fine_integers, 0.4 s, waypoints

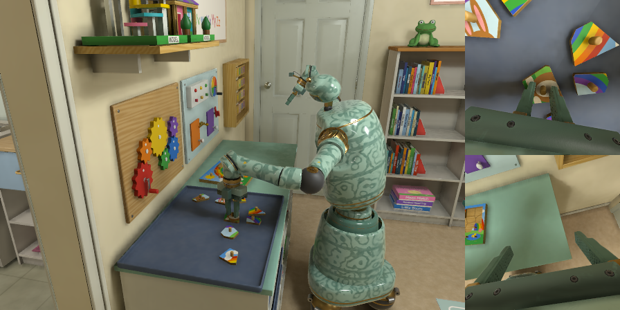R 391 -397 298, 56 0 -83, 1 -100 0, 110. L 507 517 30, 0 2 -100, -92 38 1, 26. Base. Camera 214 1615 686, 24 -91 -34, -97 -25 -1
39095,-39672,29786,-30010,-78,-9203,11000,50709,51704,3009,-17399,26097,254,2613,0,0,0

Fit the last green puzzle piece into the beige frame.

39115,-39686,29771,-30010,-76,-9200,11000,50773,51686,2907,-17393,26102,259,13,3,7,3
